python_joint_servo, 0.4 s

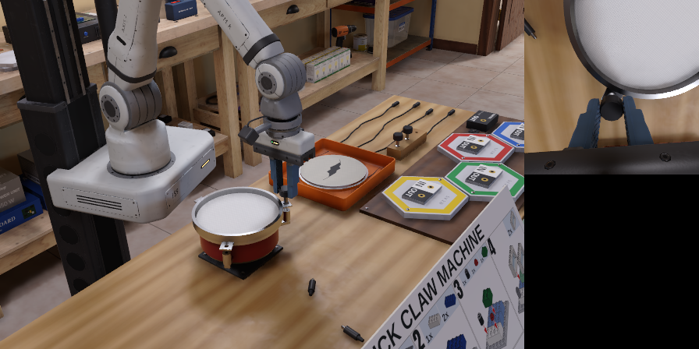R joints 18 17 117 0 45 90, 485 -137 124, 1 0 -100, -95 30 -1, 24. Torso joints 419. Base. Camera 823 -1017 673, -35 80 -48, 93 37 -5
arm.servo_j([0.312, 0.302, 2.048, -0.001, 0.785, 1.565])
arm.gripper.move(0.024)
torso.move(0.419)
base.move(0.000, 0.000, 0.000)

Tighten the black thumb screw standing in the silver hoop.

arm.servo_j([0.317, 0.304, 2.049, 0.010, 0.785, 2.485])
arm.gripper.move(0.000)
